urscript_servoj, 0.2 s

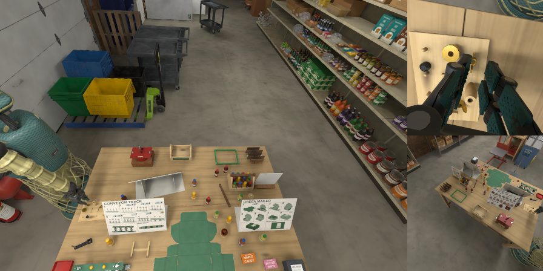R joints 141 9 1 133 -43 -12 31, 529 -248 92, 0 0 -100, -12 99 0, 22. Torso joints 704. Base. Camera 1469 -594 1518, -9 66 -75, 98 20 6
servoj([2.4645, 0.1563, 0.0200, 2.3176, -0.7574, -0.2008, 0.5468])
rq_move(204)
set_torso([0.704])
set_base([0.000, 0.000, 0.0000])

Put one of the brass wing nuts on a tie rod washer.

servoj([2.4511, 0.1515, 0.0184, 2.3132, -0.7678, -0.1912, 0.5367])
